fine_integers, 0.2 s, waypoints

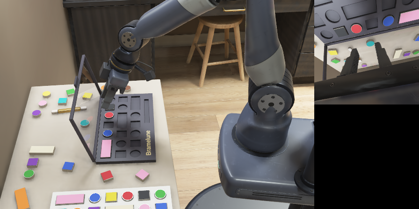R 516 -2 89, 41 10 -91, -25 97 0, 37. Base. Camera 252 829 781, 10 -76 -64, -99 -13 -1
51553,-170,8857,-3414,26861,744,3678,0,0,0

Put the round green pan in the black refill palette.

51932,1873,13579,-4878,26659,1119,3678,3,-1,0
